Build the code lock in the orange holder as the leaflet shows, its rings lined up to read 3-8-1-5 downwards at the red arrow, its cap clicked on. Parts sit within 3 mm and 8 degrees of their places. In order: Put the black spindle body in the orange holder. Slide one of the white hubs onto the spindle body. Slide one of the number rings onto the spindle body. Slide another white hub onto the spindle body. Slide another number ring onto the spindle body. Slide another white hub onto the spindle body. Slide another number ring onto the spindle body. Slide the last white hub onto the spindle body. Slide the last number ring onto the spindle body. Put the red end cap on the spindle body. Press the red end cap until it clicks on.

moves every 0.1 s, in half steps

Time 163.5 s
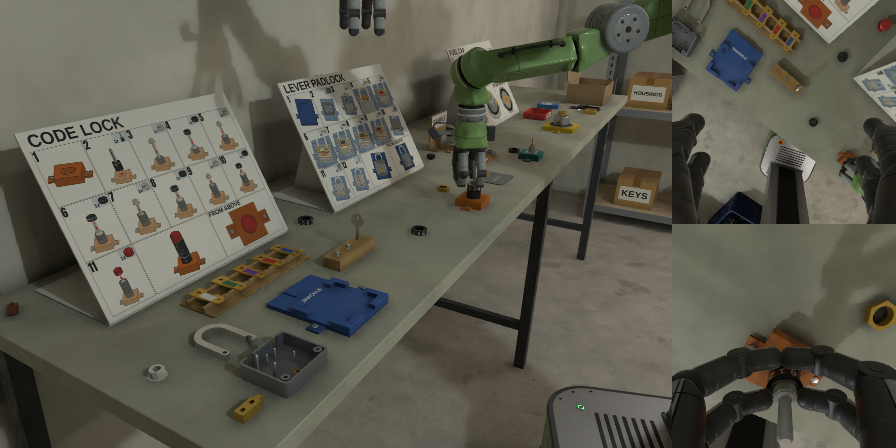C522 R574601555503600500504500600000t518492630i518505630m482517631r482483630e647518563 L510511485499600500493500600126t518574647i518426647m482426647r482574647e584470478

Rt500492501i500510501m500502500r500498500
Rt500487500i500516500m500505500r500495500
Rt500488500i500516500m500506500r500494500
Rt500493500i500510500m500504500
hold
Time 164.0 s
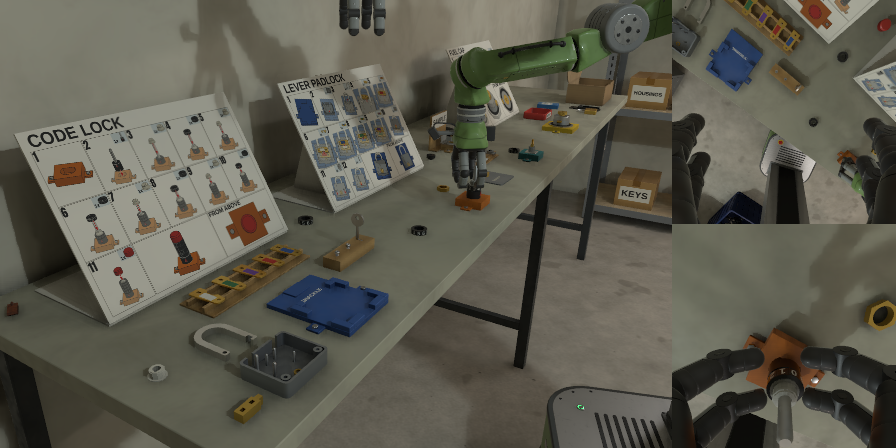C522 R574601555503600500504500600028t518478631i518521630m482522630r482478630e647518563 L510511486499600500493500600126t518574647i518426647m482426647r482574647e584470478

hold
hold
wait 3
R502488500t500496500i500504500m500504500r500497500
R502476500t500494500i500506500m500506500r500495500
R502456500m500505500
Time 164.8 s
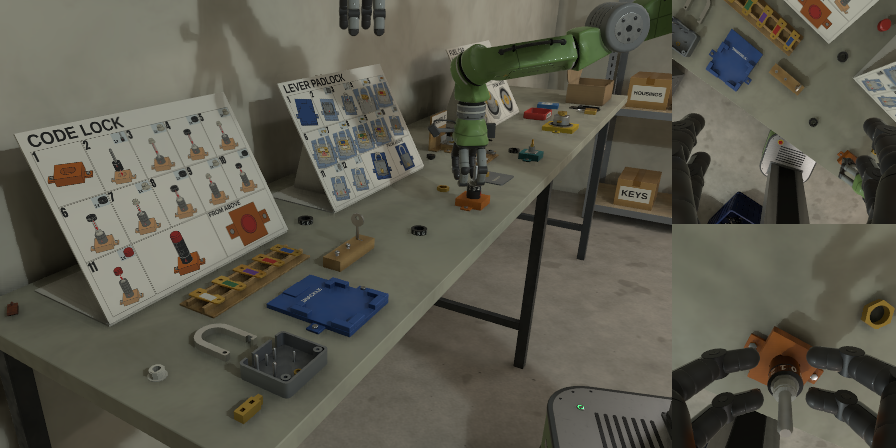C522 R574599555503600500503500600036t518474631i518526631m482526631r482474630e647517563 L510511486499600500493500600126t518574647i518426647m482426647r482574647e584470478

R504442502
R504442504
R508456512
R514468530498502498500
R525478550498506496500
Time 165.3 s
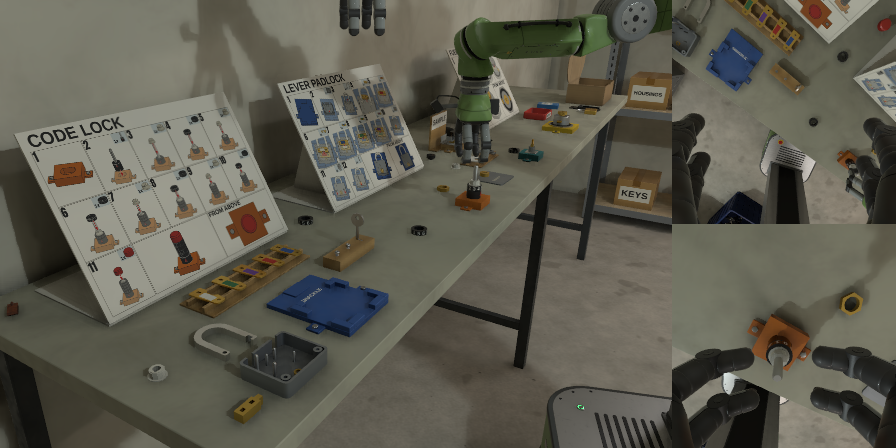C522 R575586558503600500504500600042t518471631i518529631m482529631r482472630e650512564 L510511485499600500493500600126t518574647i518426647m482426647r482574647e584470478

R537488574500508494500
R545494590500510494500
R549496597500510494500
R549498597500510494500
R547502598502512496500
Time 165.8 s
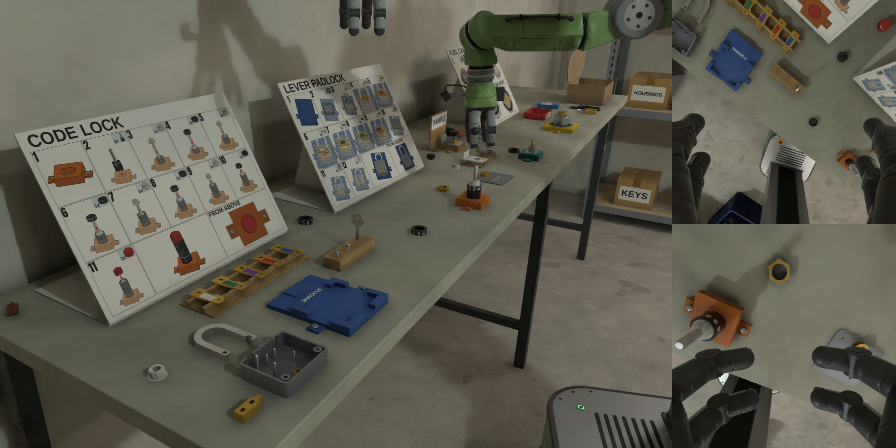C522 R585584579507600498512501599042t518471631i518529631m482529631r482472630e658511570 L510511486499600500493500600126t518574647i518426647m482426647r482574647e584470478

R547502598502512500500
R547502598502512502500
R547502598502514502500
R545502600504514504500
R543502602504514508500
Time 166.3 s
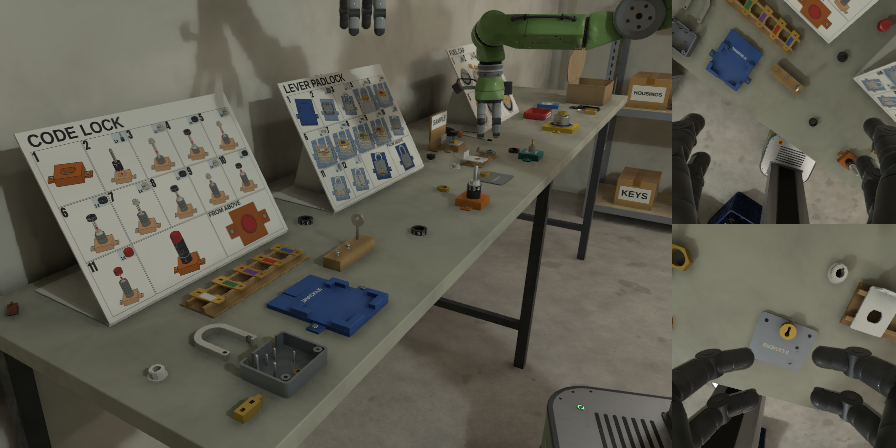C522 R598585608505600498525501597042t518471631i518529631m482529631r482472630e664512575 L510511486499600500493500600126t518574647i518426647m482426647r482574647e584470478

R541502602506514512500
R539502600506514514500
R537500602508516516500
R537498602510516518500
R539498600510516520500
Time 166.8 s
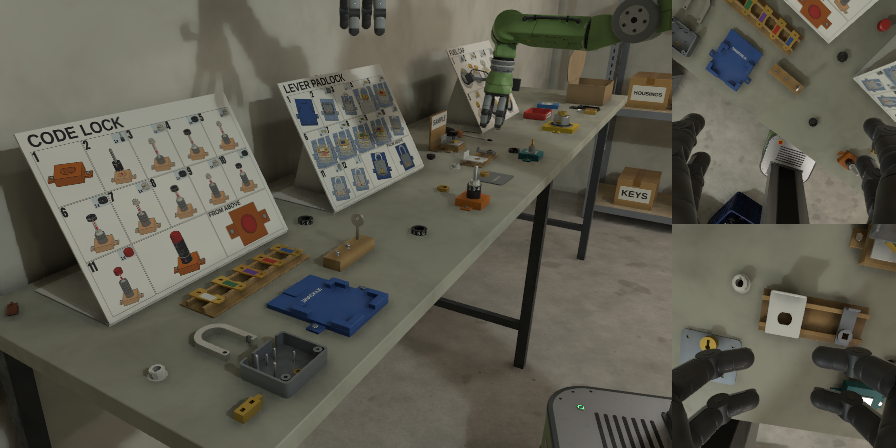C522 R608586635492600502538501592042t518471631i518529631m482529631r482472630e668515580 L510511486499600500493500600126t518574647i518426647m482426647r482574647e584470478

R545498598512516522500
R551492593514518524500
R559490587516518524500
R561492573516516524500
R561498559516514522500
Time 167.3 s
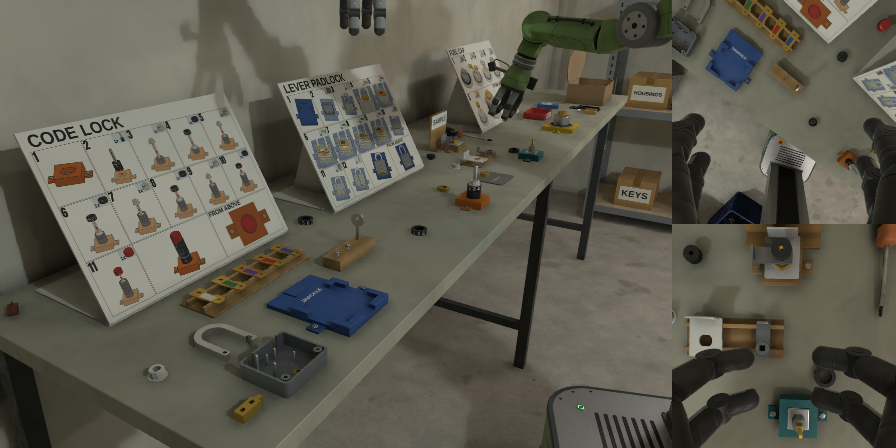C522 R621584660473595515552501586042t518471631i518529631m482529631r482472630e674518581 L510511486499600500493500600126t518574647i518426647m482426647r482574647e584470478

R550510545514514518500
R540530534514514518500
R530556524516514520500
R524574518518516522500
R516576510520516522500
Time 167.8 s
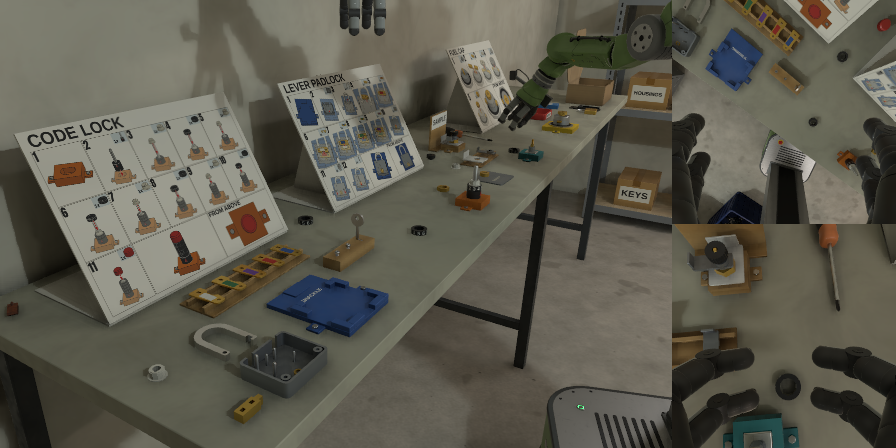C522 R631595669459586531562501578042t518471631i518529631m482529631r482472630e678525577 L510511486499600500493500600126t518574647i518426647m482426647r482574647e584470478

R510570502518514518500
R506550498512508510500
R502528498
R500512498
hold
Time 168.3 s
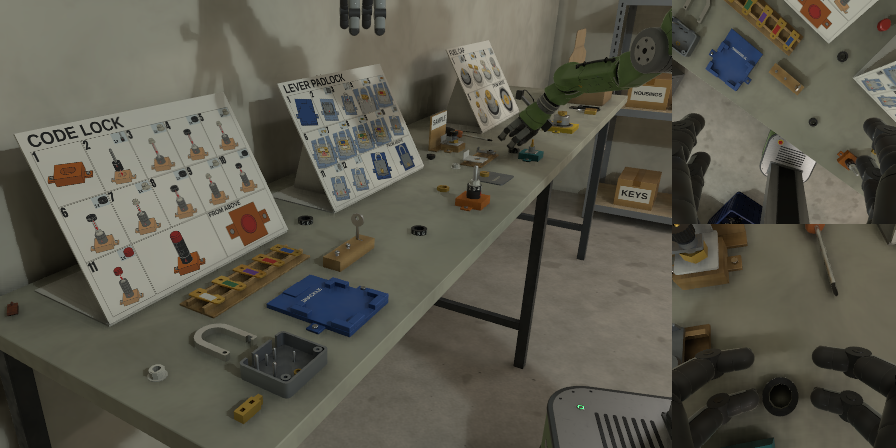C522 R632606670454579541567500574042t518471631i518529631m482529631r482472630e679530574 L510511486499600500493500600126t518574647i518426647m482426647r482574647e584470478

hold
hold
R498506498t500507500i500495500m500495500r500505500
R496512496
R498514496i500495500m500495500r500505500
R500512498i500495500m500495500r500505500
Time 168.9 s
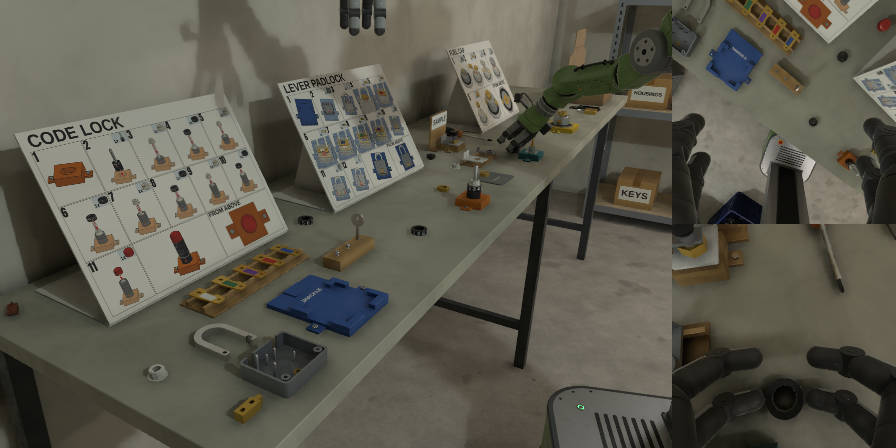C522 R631608669454579541567500574031t518478631i518524630m482524631r482476630e679531574 L510511486499600500493500600126t518574647i518426647m482426647r482574647e584470478

R500508498i500495500m500495500r500505500
R502504498t500502500i500495500m500501500r500499500
Rt500503500i500495500m500501500r500499500
Rt500504500i500495500
Ri500495500
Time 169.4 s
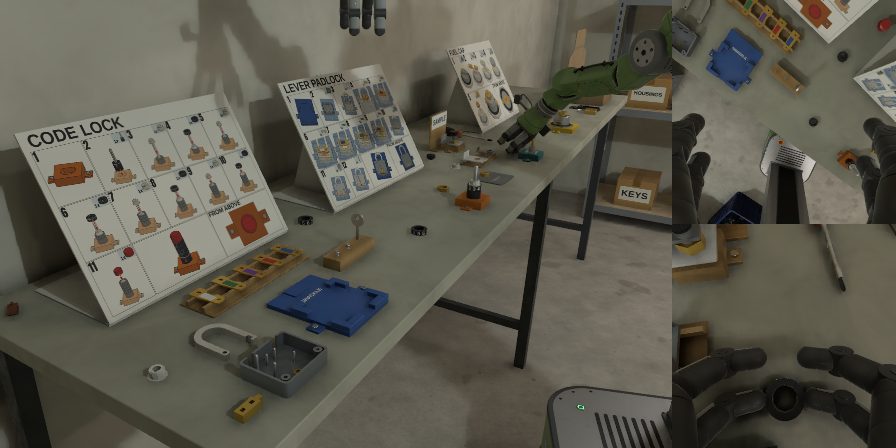C522 R631609670454579542567499574020t518481631i518517630m482523630r482477630e679531575 L510511486499600500493500600126t518574647i518426647m482426647r482574647e584470478

Rt500503499i500495500
Rt500503499i500495500
Rt500503500i500495500
Ri500495500
Rt500502500i500495500
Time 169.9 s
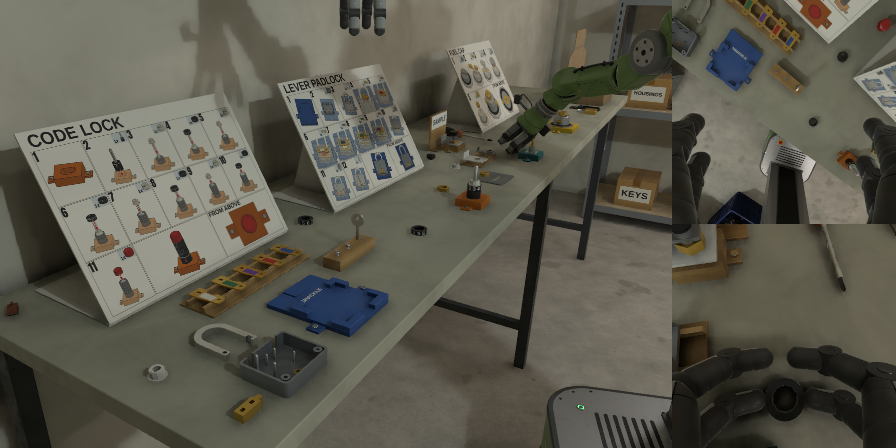C522 R631609670454579541567500574008t518485631i518510631m482523630r482477630e679531575 L510511486499600500493500600126t518574647i518426647m482426647r482574647e584470478

Rt500503500i500495500
Ri500496500
Rt500503500
hold
Rt500502500
Rt500503500
hold
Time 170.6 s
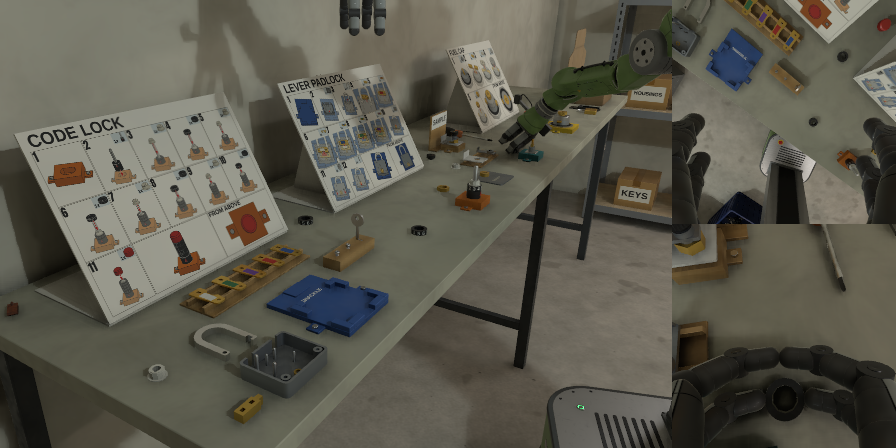C522 R631609670454579541567500574000t518491631i518505631m482523630r482477630e679531575 L510511486499600500493500600126t518574647i518426647m482426647r482574647e584470478

Rt500503500
Rt500503500
hold
Rt500504499
Rt500499499
Rt500500498i500495497m500497499r500503499
Ri500495497
hold
R502498496
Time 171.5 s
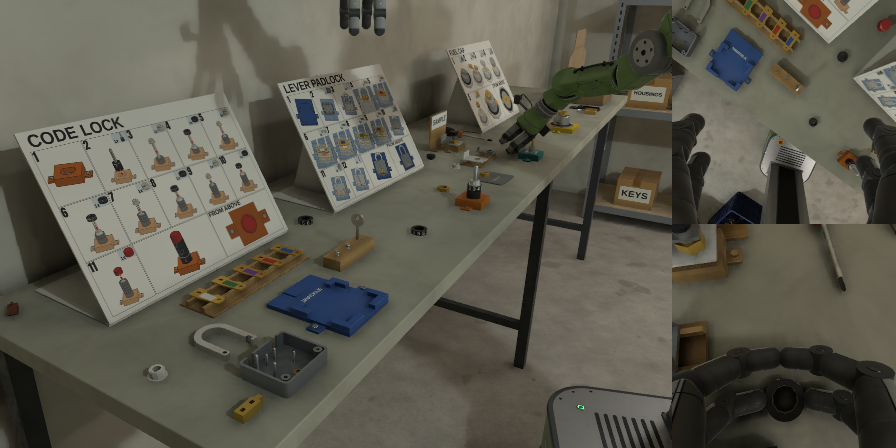C522 R631609670454579541567500574000t518491630i518504630m482523630r482478630e679531575 L510511486499600500493500600126t518574647i518426647m482426647r482574647e584470478

R502488496
R500464498500492500500
R496438498500484500500
R488420492498474500500
R476410484498466500500
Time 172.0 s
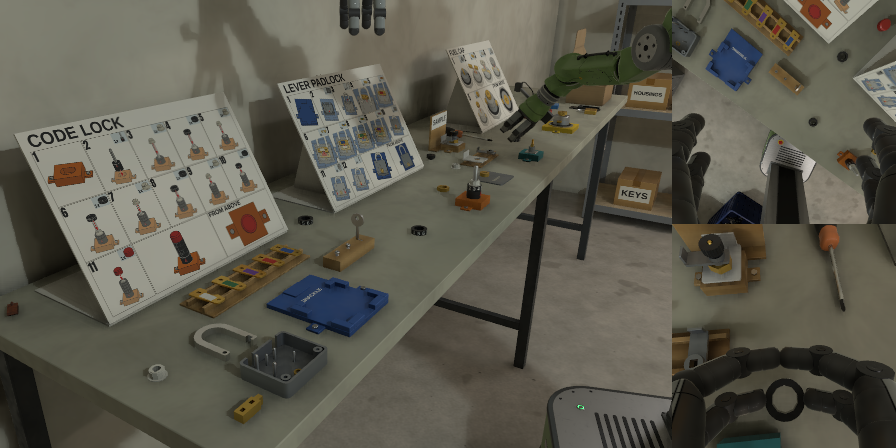C522 R629598668451579536559500581000t518491630i518504630m482523630r482478630e680528574 L510511486499600500493500600126t518574647i518426647m482426647r482574647e584470478

R460420478498466500500
R448440475500470500500
R434466469498470500500
R424484461498468500500
R414500455498466500500i500498498
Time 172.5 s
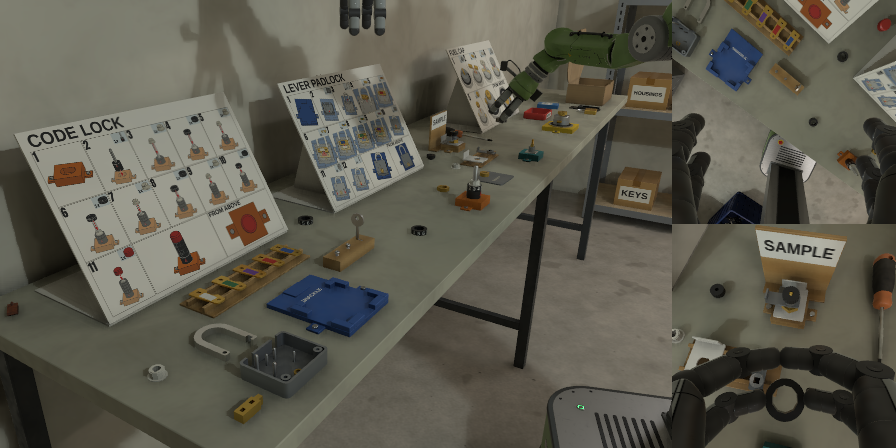C522 R614585660443580520533500594000t518491630i518504630m482523630r482478630e678524577 L510511486499600500493500600126t518574647i518426647m482426647r482574647e584470478

R409510449500464500500
R411512439500462500500t500501499
R417512429500462500500
R425508419500464500500
R433504413498466502500
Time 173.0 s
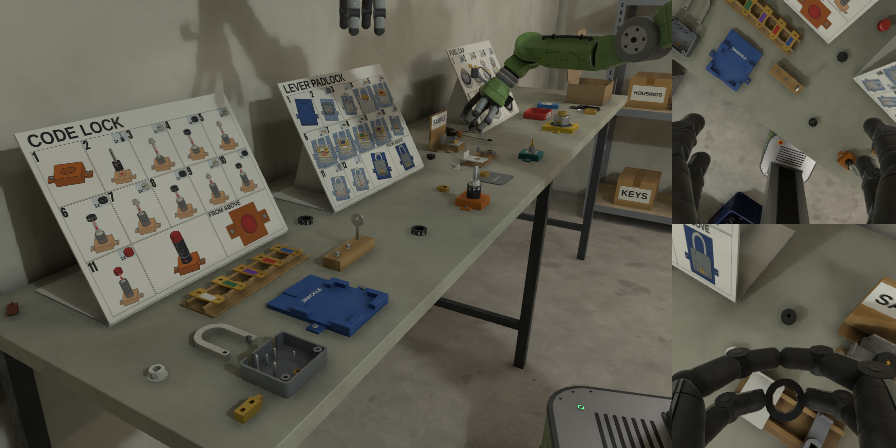C522 R591588643441581501500499600000t518491630i518504630m482523630r482478630e672525580 L510511486499600499493500600126t518574647i518426647m482426647r482574647e584470478

R441500407498466502500
R447498403498464500500
R455494398500464500500
R459492396500466502500
R465492394498466502500
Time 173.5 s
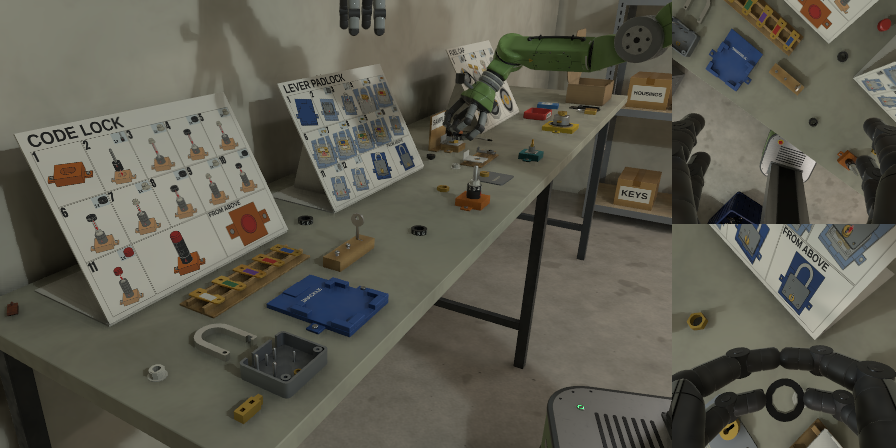C522 R576587616443581482469499595000t518491630i518504630m482523630r482478630e670524577 L510511486499600500493500600126t518574647i518426647m482426647r482574647e584470478

R471492394498468502500
R477490392498468502500
R481486390498468502500
R489484390498466502500
R497484390498468500500
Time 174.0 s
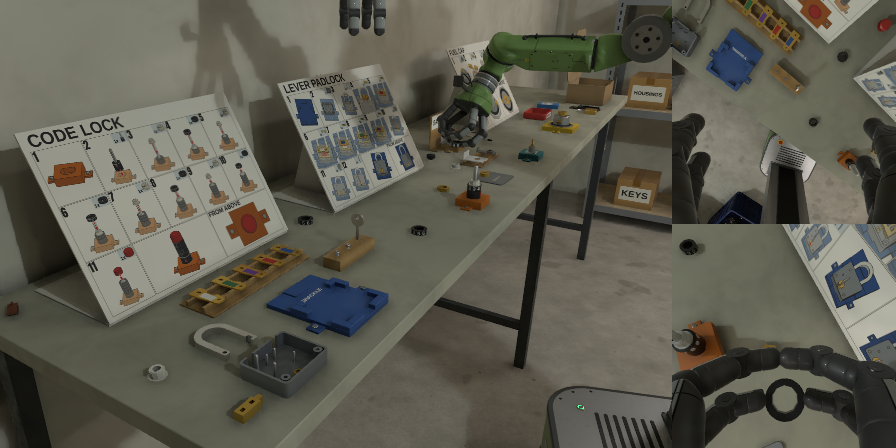C522 R570585587451580466443499582000t518491630i518504630m482523630r482478630e670524573 L510511486499600500493500600126t518574647i518426647m482426647r482574647e584470478

R507480390498468500500
R515480390496468502500
R519484396496470502500
R519490404498474500500t500502499i500497499
R517500422498478500500
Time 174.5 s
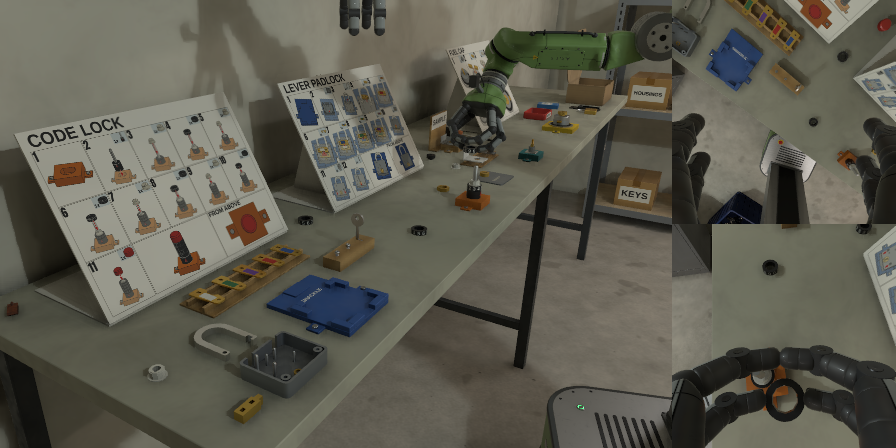C522 R573581561460580454424500566000t518491630i518504630m482523630r482478630e673522569 L510511486499600500493500600126t518574647i518426647m482426647r482574647e584470478

R513514446498484500500
R508530472498490502500i500498499
R504540492
R504544500498498500500
R502540502t500501500
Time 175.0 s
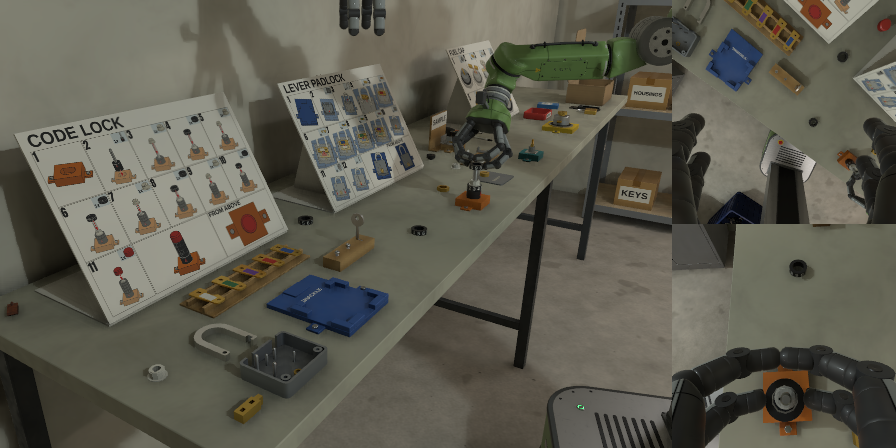C522 R575589551465579450418500557000t518491630i518504630m482523630r482478630e672525568 L510511486499600500493500600126t518574647i518426647m482426647r482574647e584470478

R502530500
R502518500
R502508500t500501499
hold
hold
hold
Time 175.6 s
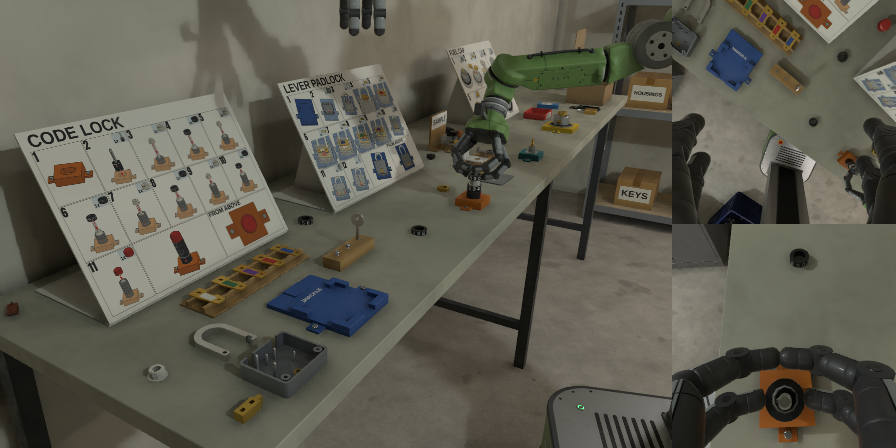C522 R575594551465579449418500557000t518491630i518504630m482523630r482478630e671526568 L510511486499600500493500600126t518574647i518426647m482426647r482574647e584470478

hold
R502502500
R502504500500502500500t500502499
R502504500i500497498
hold
R504500500i500497499
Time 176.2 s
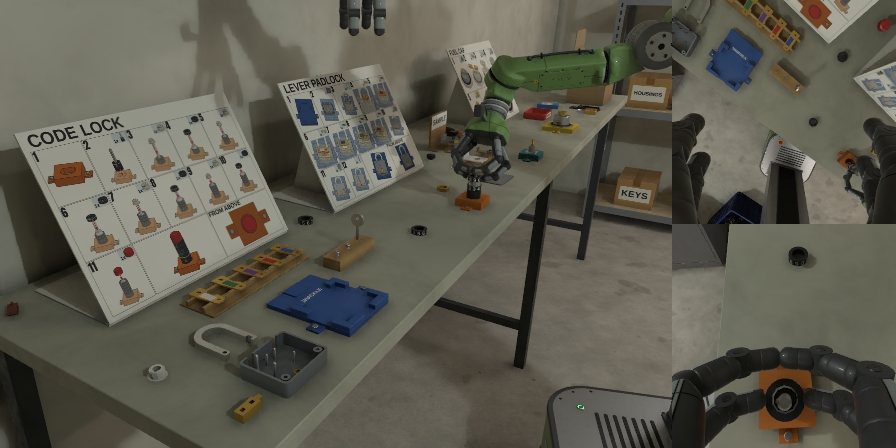C522 R575595551465579450418500558000t518491630i518504630m482523630r482478630e671527568 L510511486499600500493500600126t518574647i518426647m482426647r482574647e584470478

R504500502
Ri500498499
R502502502
R502504500
R502506500t500501499
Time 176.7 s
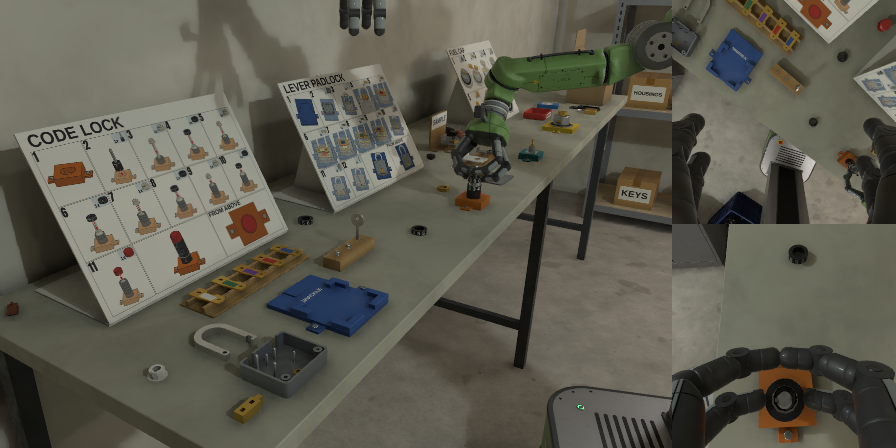C522 R575595551465579450418500558000t518491630i518504630m482523630r482478630e671527568 L510511486499600500493500600126t518574647i518426647m482426647r482574647e584470478

R502508500
R502510500
hold
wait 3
Rt500501500i500499499r500502500
Rt500494500i500508500m500501500r500499500
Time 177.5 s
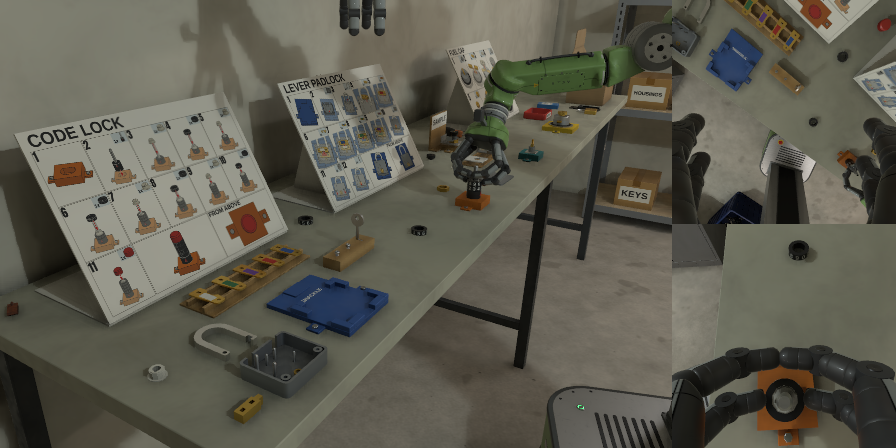C522 R575597551465579450418500558000t518491630i518504630m482523630r482478630e671527568 L510511486499600500493500600126t518574647i518426647m482426647r482574647e584470478

Rt500485502i500519501m500504501r500496501
Rt500482502i500523501m500506501r500494501
Rt500487501
Rr500497500
Rm500501500
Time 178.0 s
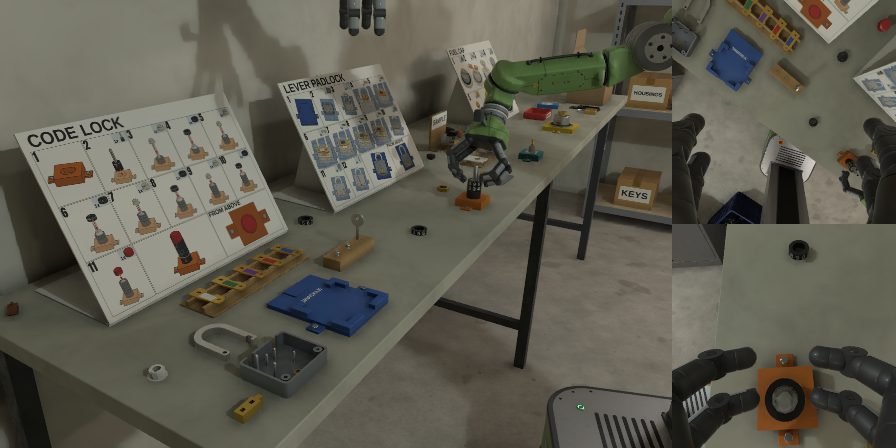C522 R575597551465579450418500558039t518472632i518527631m482528631r482472631e671527568 L510511486499600500493500600126t518574647i518426647m482426647r482574647e584470478

Rt500499499
Rt500500499
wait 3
R502488500t500501500i500498500m500499500r500501500
R502476500t500503499i500495498m500495498r500505498
R502458500t500502500i500498500m500498500r500502500
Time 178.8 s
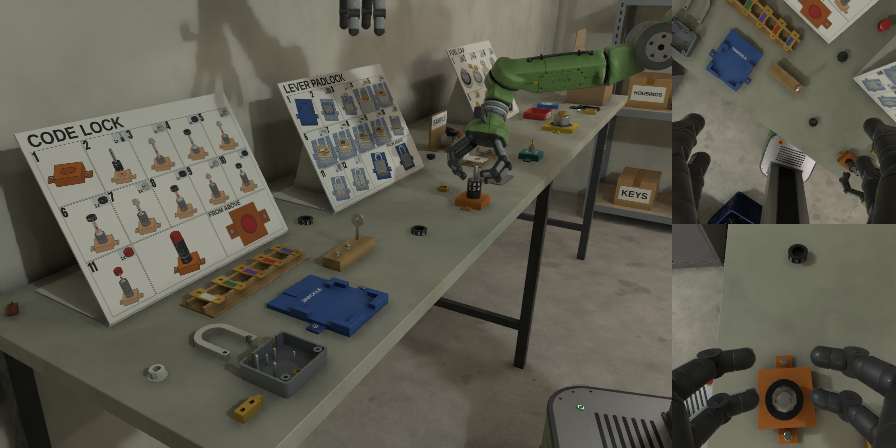C522 R575595551465579450418500558038t518472630i518527631m482527630r482473630e671527568 L510511486499600500493500600126t518574647i518426647m482426647r482574647e584470478

R502444500t500502499i500497499m500497499r500503499
R500444502500502500500t500501501i500501501m500500501r500500501
R500456508500504500500i500501500
R496470526500508500500r500499501
R490484546498512500500
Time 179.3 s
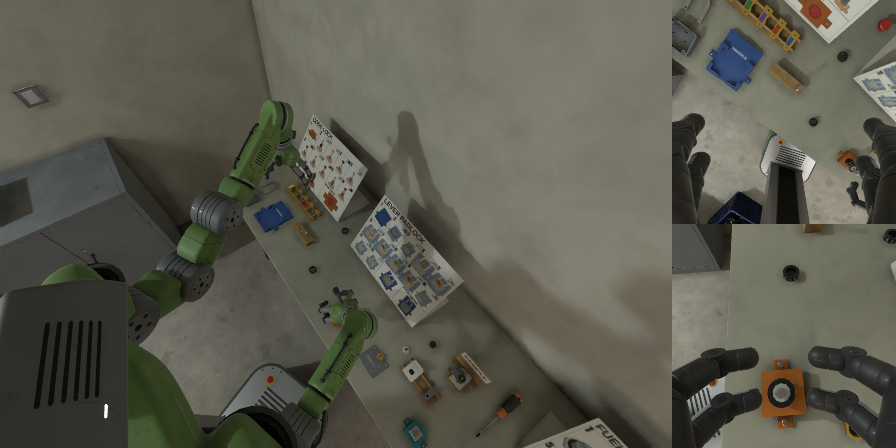C557 R497774343469579553586500551036t518474631i518526630m482526631r482474631e474714246 L458702428500600501595500470126t518574647i518426647m482426647r482574647e424661362

R571498488501518502500
R589508485502522499500
R599514483502526499500t500500499
R599516483500526500500
R586516484500524500500
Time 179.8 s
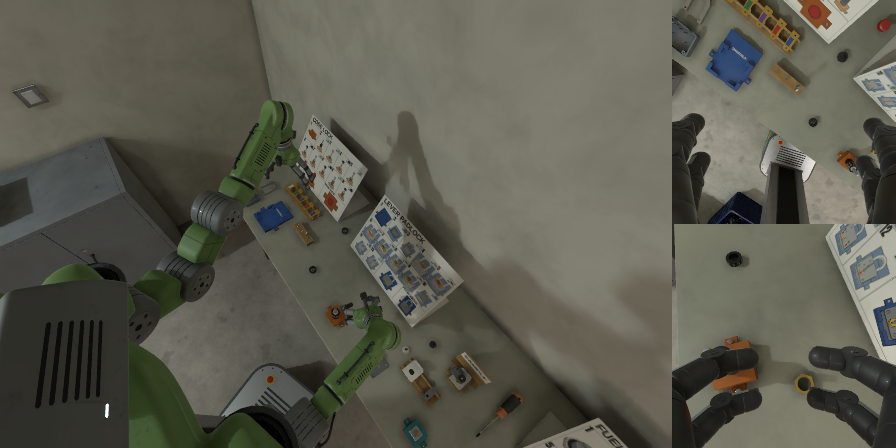C557 R521776340478578559594501533036t518474630i518526630m482526631r482474631e480715249 L458702428500600501595500470126t518574647i518426647m482426647r482574647e424661362

R572512486501520497500
R554510484501516497500
R543506483501514497500
R550510475500516500500
R566514466500520500500
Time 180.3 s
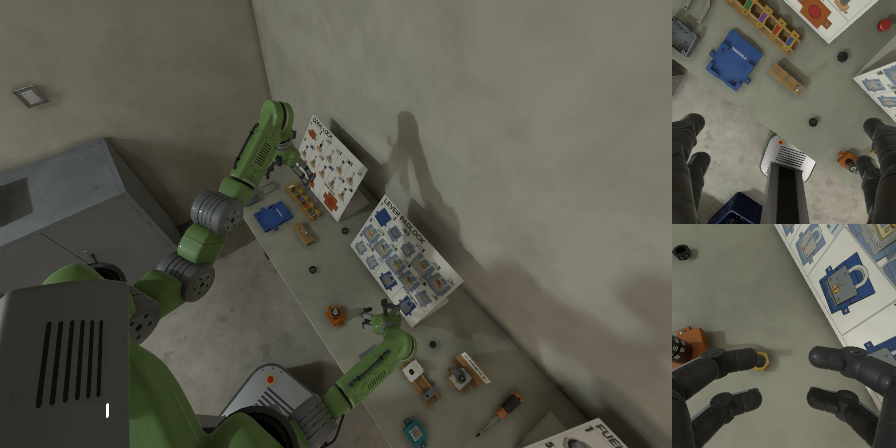C557 R537779336488578562598501518036t518474630i518526630m482526631r482474631e484716250 L458702428500600501595500470126t518574647i518426647m482426647r482574647e423661362

R579520461502526499500
R587522460502528499500
R585522459501528497500
R575518463501524497500
R554512474499518498500
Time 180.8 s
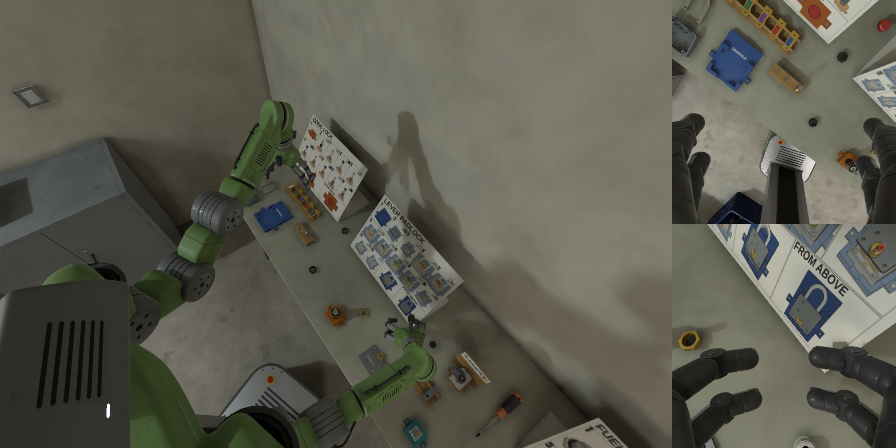C557 R559785326502576564600501496036t518474630i518526630m482526631r482474631e491717250 L458702428500600501595500470126t518574647i518426647m482426647r482574647e424661362

R532506483499512498500
R512502493
R503500497
R499498498500502500500
hold
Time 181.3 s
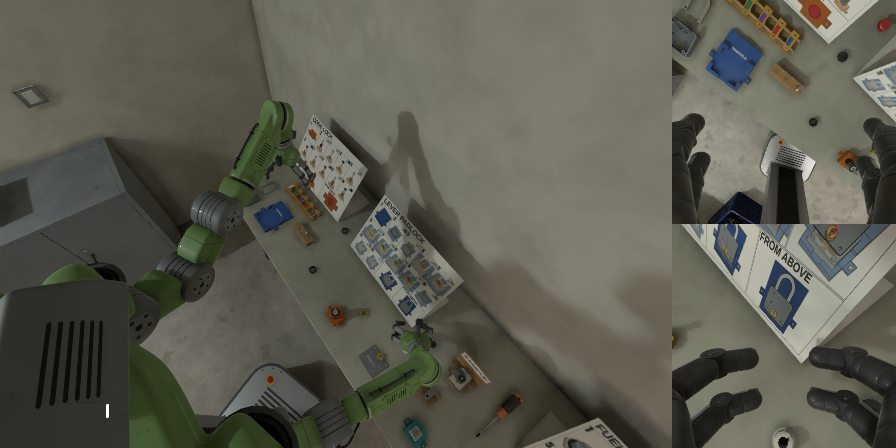C557 R564786324506577564600500490036t518474630i518526630m482526631r482474631e493718250 L458702428500600501595500470126t518574647i518426647m482426647r482574647e424661362

R497498499
R497498499500498500500
R498498494500496500500
R495498489500490500500
R492500480500482500500
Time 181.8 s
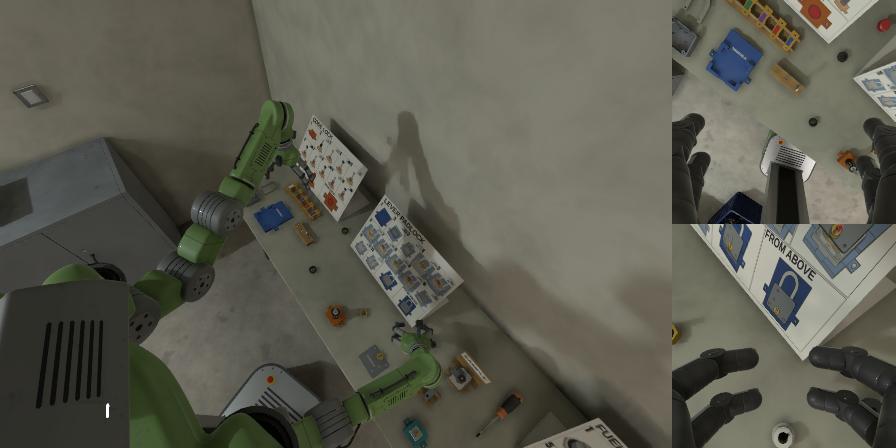C557 R563786323503577564600500495036t518474630i518526630m482526631r482474631e494717250 L458702428500600501595500470126t518574647i518426647m482426647r482574647e424661362

R490502471497474499500
R490506465497468499500
R490510465498464501500
R490520470498462501500
R493526477497462499500
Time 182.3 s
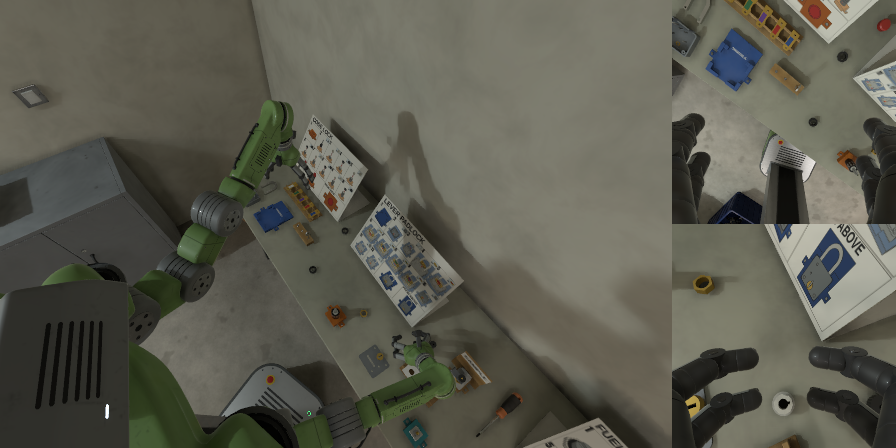C557 R561790314484578561597500526036t518474630i518526630m482526631r482474631e500717250 L458702428500600501595500470126t518574647i518426647m482426647r482574647e424661362

R493532483497468499500
R494532492498474501500
R494526496498484501500
R497518499
hold
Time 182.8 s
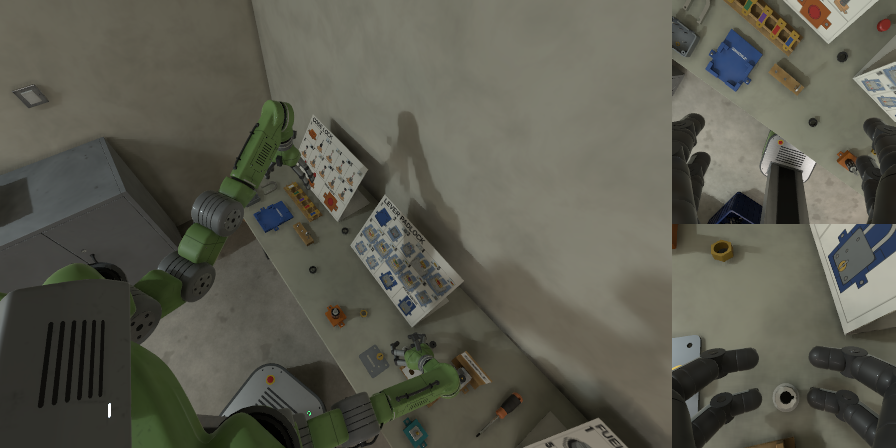C557 R560797313474578556591501541036t518474630i518526630m482526631r482474631e509716253 L458702428500600501595500470126t518574647i518426647m482426647r482574647e423661362

R499500498
hold
hold
R497506499t500503500i500497500m500497500r500503500
R499512498t500505500i500495500m500495500r500505500
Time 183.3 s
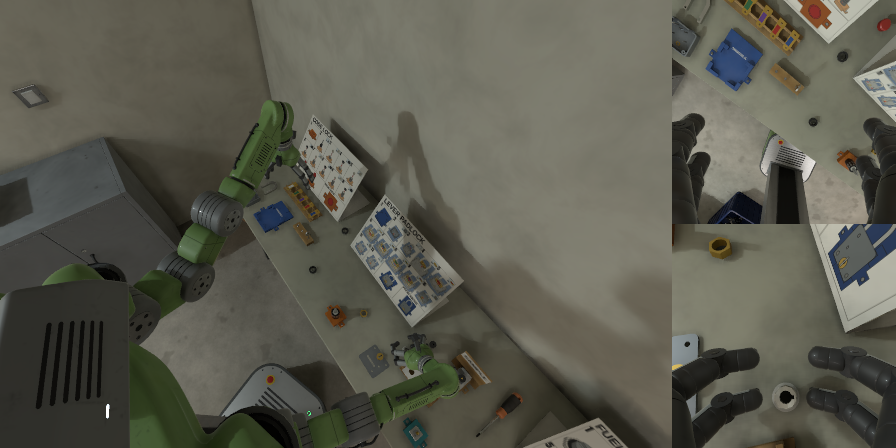C557 R559798313474578556591500541033t518476630i518525630m482524631r482475631e509717253 L458702428500600501595500470126t518574647i518426647m482426647r482574647e424661362

R499514498m500495500r500505500
R499512498i500495500m500495500r500505500
R499506498t500502500i500495500m500495500r500505500
R497504499t500502500i500495500m500495500r500505500
Rt500503500i500495500m500495500r500505500
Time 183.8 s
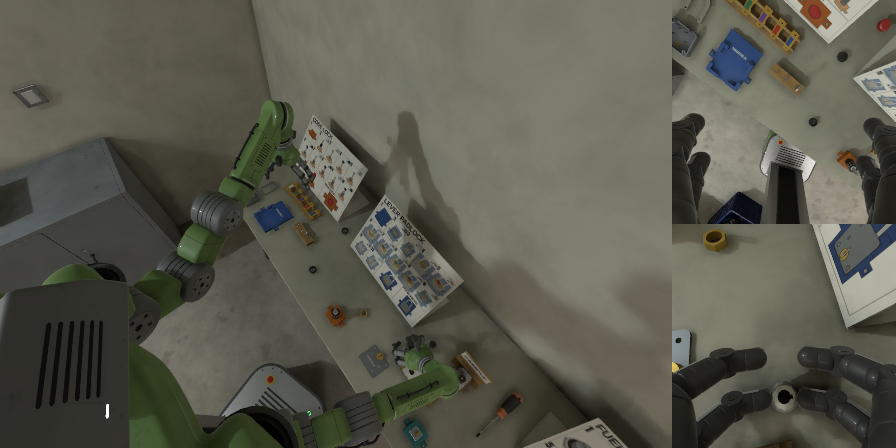C557 R560800313475579556591500541021t518481630i518517630m482517630r482483630e511717253 L458702428500600501595500470126t518574647i518426647m482426647r482574647e423661362

Rt500503500i500495500m500495500r500505500
Rt500504500i500495500m500500501r500500501
Rt500504500i500495500m500500499r500500499
Rt500504500i500495500m500500499r500500499
Rt500504500i500495500
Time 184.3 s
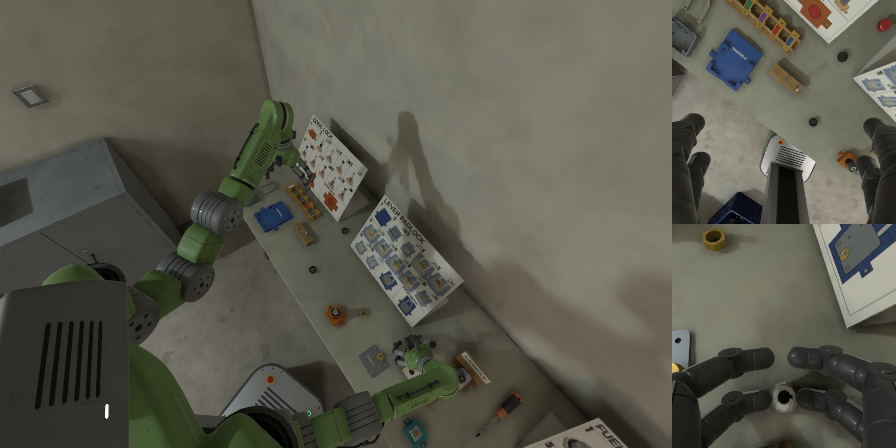C557 R560800313475579556591500541008t518486630i518510630m482517630r482482630e511717254 L458702428500600501595500470126t518574647i518426647m482426647r482574647e424661362

Rt500504500i500495500m500500501r500500501
Rt500503500i500495500m500501501r500499501
Rt500503500i500496500
Rt500503500
Rt500503500
Rt500504500
Rt500504500
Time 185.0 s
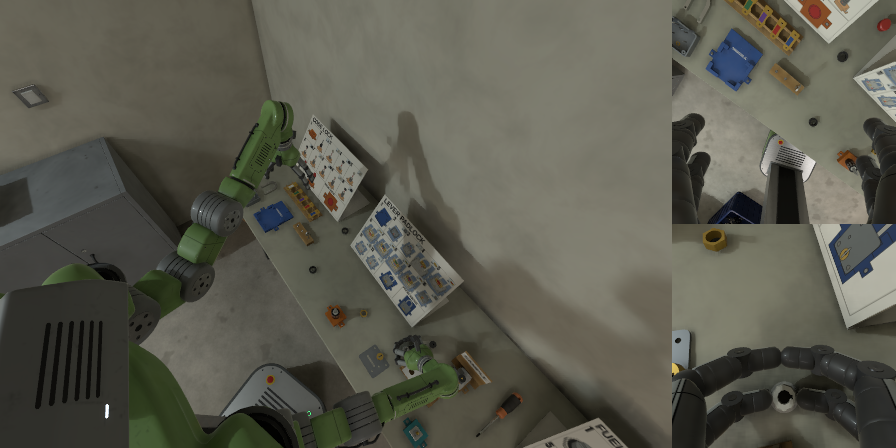C557 R560800313475579556591500541000t518493631i518506631m482517630r482482630e511717254 L458702428500600501595500470126t518574647i518426647m482426647r482574647e424661362

Rt500500499i500498499m500499500r500501500
Rt500500498i500495497m500497499r500503499
hold
Rt500502498
Rt500502499
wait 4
R497496497
R497486497500502500500
R498466496500508500500
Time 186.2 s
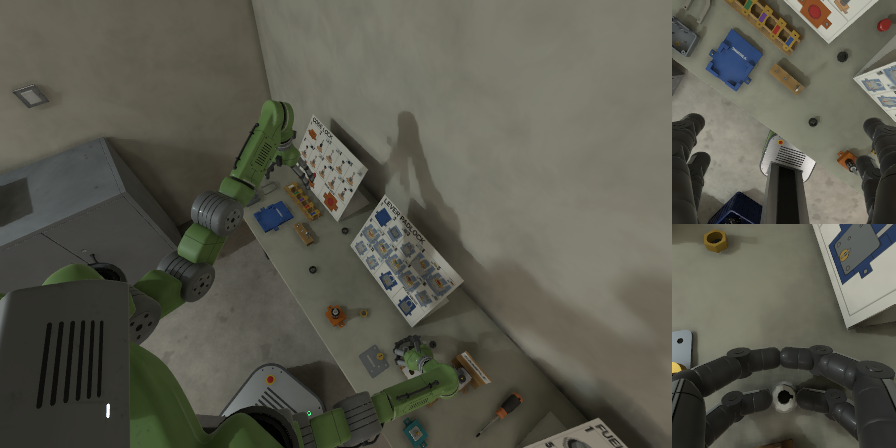C557 R560799313475579556591500540000t518492630i518504630m482517630r482482630e510717253 L458702428500600501595500470126t518574647i518426647m482426647r482574647e424661362

R500446494500516500500
R503428486500526500500
R506420474500534500500i500497498
R512424456502536499500
R517434441503536501500t500501499
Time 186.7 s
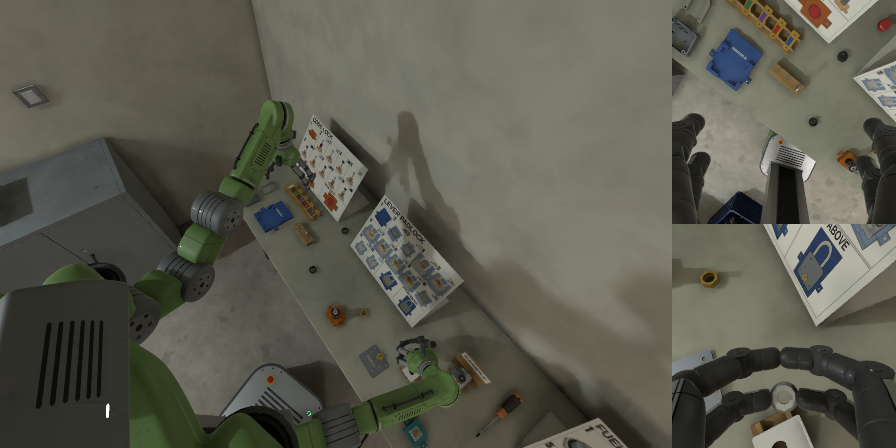C557 R562782307490579561599499517000t518492630i518504630m482517630r482482630e496715247 L458702428500600501595500470126t518574647i518426647m482426647r482574647e424661362

R522448428501538502500
R526462420501538502500
R526474416500538500500
R525482414500538500500
R525488412500538500500
